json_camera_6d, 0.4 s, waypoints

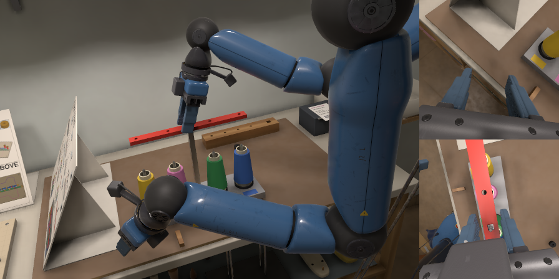R -61 -38 926, -20 89 41, -30 -46 84, 36. L -164 217 804, -40 52 75, 62 -45 64, 54. Base. Camera 694, -10 -86 -51
{"right": {"position": [-0.061, -0.038, 0.926], "rotation": [-0.934, -0.045, -0.355, -0.296, -0.458, 0.838], "gripper": 0.036}, "left": {"position": [-0.164, 0.217, 0.804], "rotation": [-0.674, -0.724, 0.146, 0.621, -0.448, 0.643], "gripper": 0.054}, "base": [0.000, 0.000, 0.000]}

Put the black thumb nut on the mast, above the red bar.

{"right": {"position": [-0.049, -0.085, 0.934], "rotation": [-0.856, 0.084, -0.510, -0.476, -0.516, 0.713], "gripper": 0.036}, "left": {"position": [-0.164, 0.217, 0.804], "rotation": [-0.674, -0.724, 0.146, 0.621, -0.448, 0.643], "gripper": 0.054}, "base": [0.000, 0.000, 0.000]}
